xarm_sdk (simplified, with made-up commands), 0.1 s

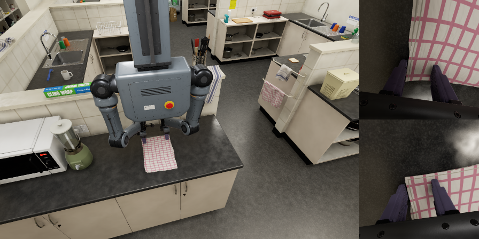R 292 -65 914, -5 0 -100, -100 -4 5, 44. L 287 123 913, -4 0 -100, -100 -4 4, 44. Base. Camera -816 34 2139, 72 -14 -68, -19 -98 0
right.set_servo_cartesian([292.4, -65.5, 913.5, 177.3, 0.1, -87.8])
right.set_gripper_position(400)
left.set_servo_cartesian([287.0, 123.3, 913.3, 177.6, 0.1, -87.6])
left.set_gripper_position(395)
base.move(0.0, 0.0, 0.0)

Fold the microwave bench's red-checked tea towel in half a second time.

right.set_servo_cartesian([291.1, -67.3, 909.5, 177.4, 0.1, -87.8])
right.set_gripper_position(373)
left.set_servo_cartesian([284.7, 122.6, 909.2, 177.4, 0.2, -87.6])
left.set_gripper_position(390)
base.move(-0.1, 0.0, 0.0)
